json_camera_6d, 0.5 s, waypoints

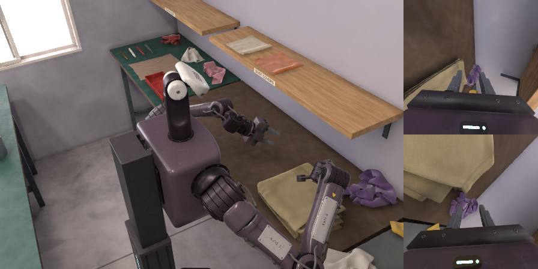R 487 163 1424, 46 18 87, -15 -95 27, 40. L 299 16 1591, 85 30 43, 49 -76 -43, 40. Base. Camera 1176, -7 -80 -59
{"right": {"position": [0.487, 0.163, 1.424], "rotation": [-0.876, 0.256, 0.408, -0.150, -0.950, 0.274], "gripper": 0.040}, "left": {"position": [0.299, 0.016, 1.591], "rotation": [-0.194, -0.575, 0.795, 0.487, -0.760, -0.430], "gripper": 0.040}, "base": [0.000, 0.000, 0.000]}

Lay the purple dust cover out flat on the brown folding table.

{"right": {"position": [0.534, 0.177, 1.456], "rotation": [-0.708, 0.701, 0.088, -0.612, -0.671, 0.419], "gripper": 0.040}, "left": {"position": [0.299, 0.016, 1.592], "rotation": [-0.194, -0.575, 0.795, 0.487, -0.760, -0.430], "gripper": 0.040}, "base": [0.000, 0.000, 0.000]}
